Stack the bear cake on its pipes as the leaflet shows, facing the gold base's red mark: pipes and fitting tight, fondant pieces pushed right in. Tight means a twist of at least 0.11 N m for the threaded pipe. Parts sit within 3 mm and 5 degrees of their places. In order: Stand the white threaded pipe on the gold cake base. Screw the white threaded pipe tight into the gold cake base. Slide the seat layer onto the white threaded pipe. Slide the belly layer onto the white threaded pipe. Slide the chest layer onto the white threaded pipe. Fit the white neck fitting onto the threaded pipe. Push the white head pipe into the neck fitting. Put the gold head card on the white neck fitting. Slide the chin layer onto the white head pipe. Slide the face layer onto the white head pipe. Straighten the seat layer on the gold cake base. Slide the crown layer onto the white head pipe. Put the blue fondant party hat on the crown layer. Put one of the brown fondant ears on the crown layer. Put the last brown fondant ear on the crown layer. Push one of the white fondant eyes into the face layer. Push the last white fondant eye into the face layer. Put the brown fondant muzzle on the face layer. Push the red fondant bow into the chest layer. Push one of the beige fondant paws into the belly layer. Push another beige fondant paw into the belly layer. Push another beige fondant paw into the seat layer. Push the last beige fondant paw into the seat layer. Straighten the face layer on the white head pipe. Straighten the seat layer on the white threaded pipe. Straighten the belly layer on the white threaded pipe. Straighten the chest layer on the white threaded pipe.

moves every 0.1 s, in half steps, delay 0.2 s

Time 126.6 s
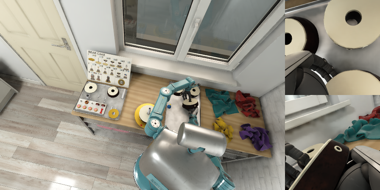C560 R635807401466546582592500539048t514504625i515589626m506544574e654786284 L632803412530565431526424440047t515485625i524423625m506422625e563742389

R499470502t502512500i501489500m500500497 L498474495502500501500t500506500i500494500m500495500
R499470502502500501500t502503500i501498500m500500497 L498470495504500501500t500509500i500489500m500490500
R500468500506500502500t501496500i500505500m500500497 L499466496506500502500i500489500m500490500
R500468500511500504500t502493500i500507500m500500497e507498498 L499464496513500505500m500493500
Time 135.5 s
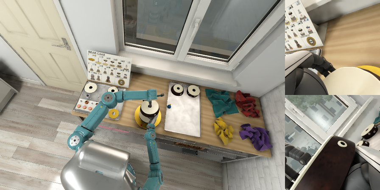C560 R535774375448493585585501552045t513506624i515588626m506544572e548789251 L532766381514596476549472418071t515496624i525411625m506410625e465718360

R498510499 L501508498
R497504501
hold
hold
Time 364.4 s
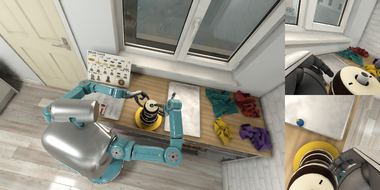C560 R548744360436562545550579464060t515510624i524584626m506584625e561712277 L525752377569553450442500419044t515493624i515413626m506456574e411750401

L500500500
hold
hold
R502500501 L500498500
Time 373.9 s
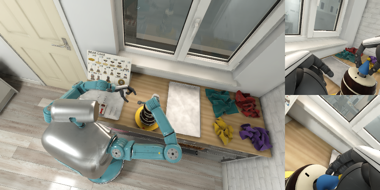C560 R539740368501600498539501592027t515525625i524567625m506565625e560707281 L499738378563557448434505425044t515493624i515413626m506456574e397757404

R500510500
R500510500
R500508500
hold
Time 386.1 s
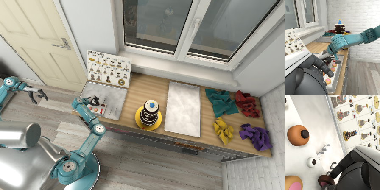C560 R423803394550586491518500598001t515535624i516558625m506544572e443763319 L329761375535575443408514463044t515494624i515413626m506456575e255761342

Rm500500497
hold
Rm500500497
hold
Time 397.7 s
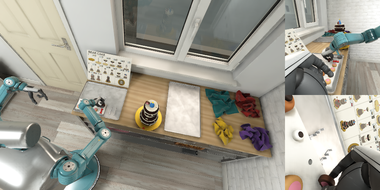C560 R436803392549587491518500598003t515533625i516559626m506544574e453765314 L329761375535575443408514463044t515494624i515413626m506456575e255761342

Rt501505498i501494497m500500497
hold
Rt501506498i501496498m500500497
Rm500500497
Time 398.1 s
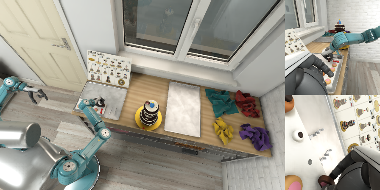C560 R436803392549587491518500598001t515534625i516557626m506544572e453765314 L329761375535575443408514463044t515494624i515413626m506456575e255761342

hold
Rm500500497
R500498500
R500494500
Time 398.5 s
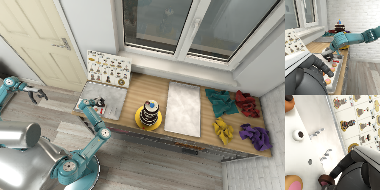C560 R436803392549587491518500598001t515535624i516557625m507544569e453765314 L329761375535575443408514463044t515494624i515413626m506456575e255761342

R500486500
R500472500e506482506
R501458498
R510436497m500500499
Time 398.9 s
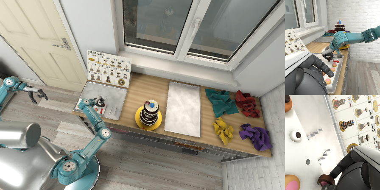C560 R436801392549587491518500598001t515535624i516558625m507544568e453765314 L329761375535575443408514463044t515494624i515413626m506456575e255761342

R520418497500502500500
R532404494
R542396490498504499500
R551388488
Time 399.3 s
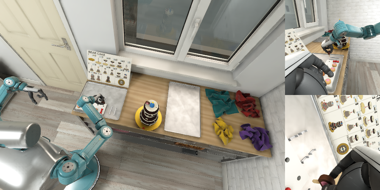C560 R439786391549587491518500598001t515535624i516557625m507544567e456759316 L329761375535575443408514463044t515494624i515413626m506456575e255760342

R558386487500504500500e535438502
R563390484500504500500e537436496
R569392484500504500500
R574394484500504500500
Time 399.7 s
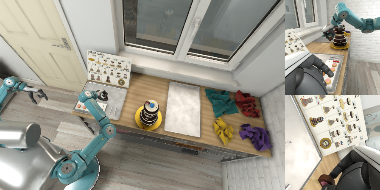C560 R450762388549587490521500598001t515535624i516557625m507544567e463748316 L329761375535575443408514463044t515494624i515413626m506456575e255761342

R579398481498506499500
R584402479499506497500
R586406480501506498500
R593414478500506500500
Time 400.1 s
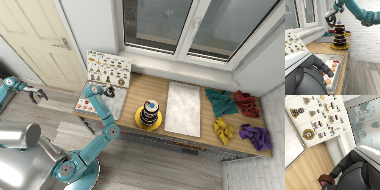C560 R466740384549587487524501597001t515535624i516557625m507544567e470735314 L329761375535575443408514463044t515494624i515413626m506456575e255760342

R597422477500506500500
R604430476501506498500
R611442474501506498500
R618458472500506500500
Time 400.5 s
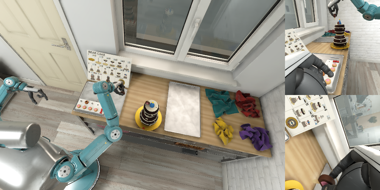C560 R487722379548586485528501596001t515535624i516557625m507544567e475724310 L329761375535575443408514463044t515494624i515413626m506456575e255760342

R621474471500508500500
R616492472501508498500
R611510474501506498500e521490471
R609532475501506498500
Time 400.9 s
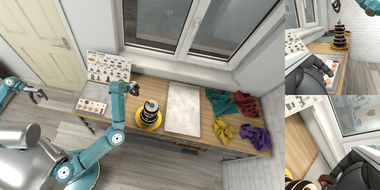C560 R512714373547587482534501594001t515535624i516557625m507544567e480716304 L329761375535575443408514463044t515494624i515413626m506456575e255760342

R607548474501506498500
R595568477501506498500
R581574480
R558564487501504498500
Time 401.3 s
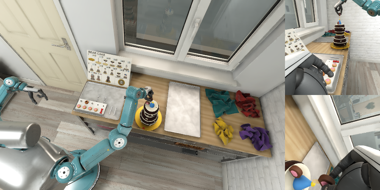C560 R535722368546586480538501593001t515535624i516557625m507544567e484716299 L329761375535575443408514463044t515494624i515413626m506456575e255761342

R535544491
R513522498
R503506499
hold
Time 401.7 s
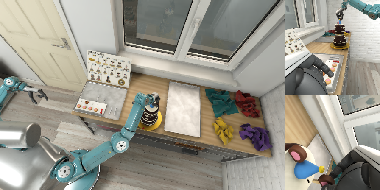C560 R546734365547586479540500592001t515535624i516557625m507544567e487723295 L329761375535575443408514463044t515494624i515413626m506456575e255761342

hold
hold
R499504502
R499510502498500499500
R500512500
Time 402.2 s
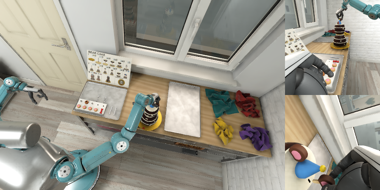C560 R546734365547586479540500592001t515535624i516557625m507544567e487723295 L329761375535575443408514463044t515494624i515413626m506456575e255760342

R500510500
R500510500
R500510500
R500512500
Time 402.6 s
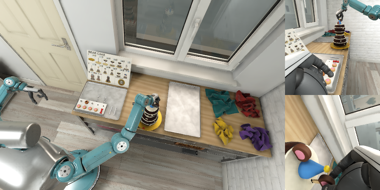C560 R546736365547586479540501592001t515535624i516557625m507544567e487724295 L329761375535575443408514463044t515494624i515413626m506456575e255761342

R500512500
R500510500
R500510500
R500512500
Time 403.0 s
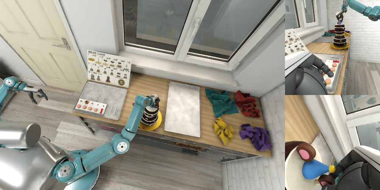C560 R546739365547586479540501592001t515535624i516557625m507544567e487726294 L329761375535575443408514463044t515494624i515413626m506456575e255761342

R500512500
R500510500
R500508500
R500506500
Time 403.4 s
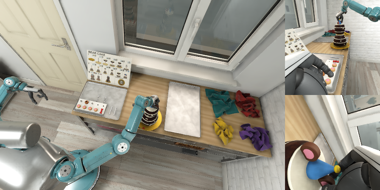C560 R546742365547586479540501592001t515535624i516557625m507544567e488728294 L329761375535575443408514463044t515494624i515413626m506456575e255761342

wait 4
R500502500
hold
hold
Rt500502499i500497499
Rt501500500i500499500
Rt500499500i500501500
Rt500499500i500502500
Rt500498500i500503500
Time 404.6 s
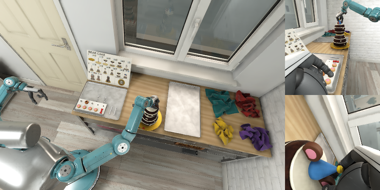C560 R546742365547586479540501592003t515534624i516558626m507544567e488728293 L329761375535575443408514463044t515494624i515413626m506456575e255761342

Rt500497500i500503500
Rt500493500i499507500m500500502
Rt500495500m500501503
Rm500501504
hold
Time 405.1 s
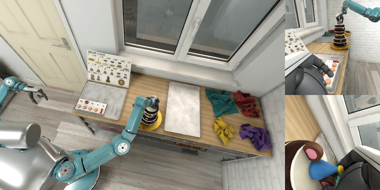C560 R546742365547586479540501592008t515530624i516562626m507544567e488728293 L329761375535575443408514463044t515494624i515413626m506456575e255761342

Ri500501500m500500502
Rm499500502
R499498502
R495492502m500500502
R490482505
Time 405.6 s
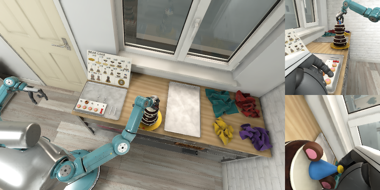C560 R546742365547586479540501592014t515527624i515567626m506544572e488728293 L329761375535575443408514463044t515494624i515413626m506456575e255761342

R485474505
R485474505m500499501
R489480507
R494488504
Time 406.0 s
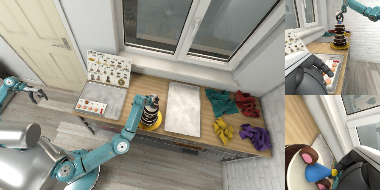C560 R544738366547586479540501592014t515527624i515567626m507544574e487726295 L329761375535575443408514463044t515494624i515413626m506456575e255760342

hold
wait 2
Rt500498500i499502500
Rt500490502i499511502
Rt500477502i499525501
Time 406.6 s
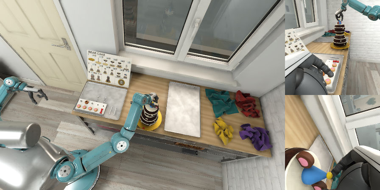C560 R543736367547586479540501592014t515527624i515567626m506543574e486725296 L329761375535575443408514463044t515494624i515413626m506456575e255761342

Rt500468499i500532498
Rt501471497i501526496
Ri501515497
hold
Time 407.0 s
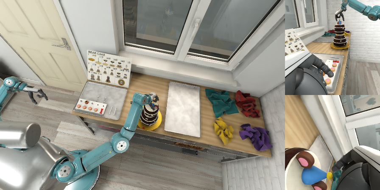C560 R543736367547586479540501592060t515497625i515600625m506543574e486725296 L329761375535575443408514463044t515494624i515413626m506456575e255761342

Rt500497499
hold
R489502502500498500500t500510501i500495501
R473504505499494502500t500515501i500489502
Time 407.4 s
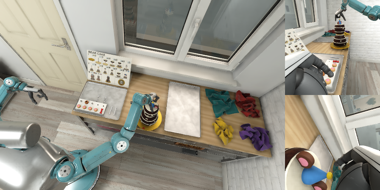C560 R543736367547586479540501592072t515488623i515606624m506543574e486725296 L329761375535575443408514463044t515494624i515413626m506456575e255761342

R447508511500490506500t500515498i500489501
R417516517499486508500t500512492i500487496e506520489
R394522524499480510500t500513484i500488490
R383528524498478512500t500510485i500488484
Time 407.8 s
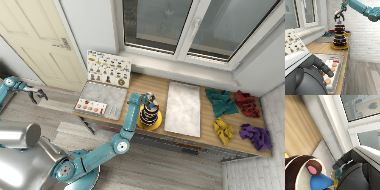C560 R535738369546587481535502594050t515504623i515594625m506543574e487727295 L329761375535575443408514463044t515494624i515413626m506456575e255761342

R379532525499478515500t501510490i501489487
R378534526499478515500t501511496i501490492
R378536526497478514500i501490497
R378538526497478514500t500501499i501498498m500500499
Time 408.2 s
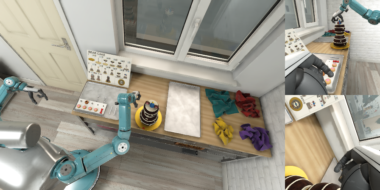C560 R509744374541590488519505598028t516518607i516577609m506543574e487734294 L329761375535575443408514463044t515494624i515413626m506456575e255760342

R380540527499478515500i500498500m500500501
R380542527499478515500t500499500i500498500
R381542525499478515500t500502500m500500501e473526527
R381544525497478514500t500504500e471526528
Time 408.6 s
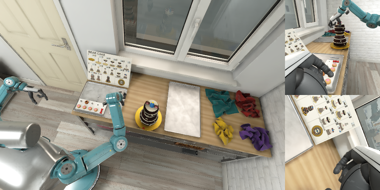C560 R480753380533594493500507600021t517521606i517571607m506543575e482742300 L329761375534575443408514463044t515494624i515413626m506456575e255760342

R382546526497478514500t500502500i500498500m500500499e466528530
R387546525500480513500i500499500
R391546525500480513500i500499500
R388548524500478513500t500502499i500497499m500500497
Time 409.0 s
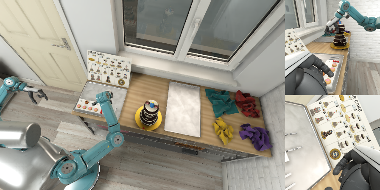C560 R457762385525597496485508599017t517525606i517568607m506543574e476747305 L329761375534575443408514463044t515494624i515413626m506456575e255761342

R387550525500478513500t500501500i500501500m500500501
R389550526500480513500i500501500m500500501
R389552524498480512500
R390552522500480513500
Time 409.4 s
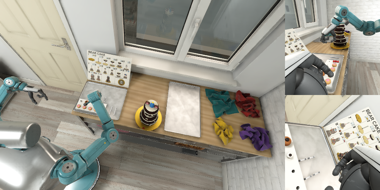C560 R433773391517598499469506595015t517526606i517568607m506543573e467753311 L329761375534575443408514463044t515494624i515413626m506456575e255760342

R392556523500480513500
R391556525500480513500
R394558524500480511500
R398558523500482511500e442506520
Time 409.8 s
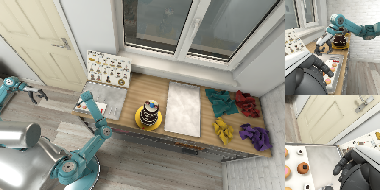C560 R409784396509600499455504589016t517526606i517568607m506543574e454759317 L329761375534575443408514463044t515494624i515413626m506456575e255760342

R415550518500484511500e459490519
R440534513502488507500e478484515
R468520508501494504500e488488510
hold
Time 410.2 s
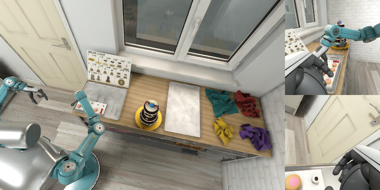C560 R388796400501600500443501582016t517526606i517568607m506543574e442760321 L329761375534575443408514463044t515494624i515413626m506456575e255760342

R499502502
hold
hold
R500506500
R500518500e504498499
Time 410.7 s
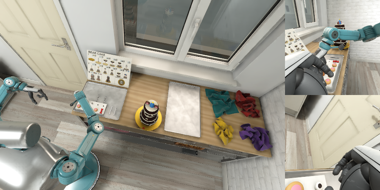C560 R385797401500600500442500582016t517526606i517568607m506543574e440759323 L329761375535575443408514463044t515494624i515413626m506456575e255761342

R502534501e506498500
R503544503e504500499
R501544503e503498499
R500536500e502496501
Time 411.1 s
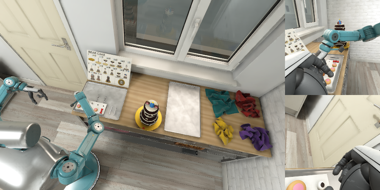C560 R385801401500600500442500582016t517526606i517568607m506543574e440758323 L329761375535575443408514463044t515494624i515413626m506456575e255761342

R500524500e504494501
R502516501e504496501
Re502498501
hold
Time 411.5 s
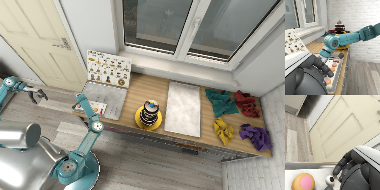C560 R385809401500600500442500582016t517526606i517568607m506543574e441758323 L329761375535575443408514463044t515494624i515413626m506456575e255761342

Ri500501501
hold
Rt501503500i500498501
Rt501505500i500496501
hold
Ri500496501
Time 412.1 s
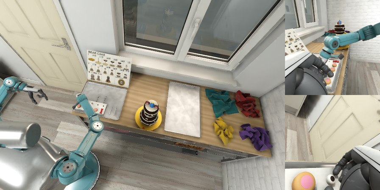C560 R385809401500600500442500582014t517527606i517567607m506543574e441757323 L329761375535575443408514463044t515494624i515413626m506456575e255761342

Ri500496501
Rt500501500i501495500
Rt500502500i501495500
Rt500503500i501495500
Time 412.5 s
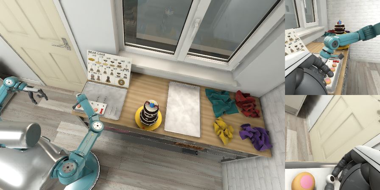C560 R385809401500600500442500582007t518531606i518562608m506543574e441757323 L329761375535575443408514463044t515494624i515413626m506456575e255761342

R501502498t500499500i499500500
Rt500501499i500499499m500500498
Rt500502498i500498498m500500497
Rt500504498i500497499m500500497
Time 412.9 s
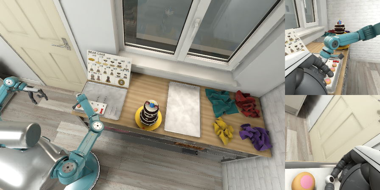C560 R385809401500600500442500582006t518531607i518560608m506543574e441757323 L329761375535575443408514463044t515494624i515413626m506456575e255761342

Rt500502499m500500497
Rt500502499m500500497
Ri501496499m500500497
Rm500500497
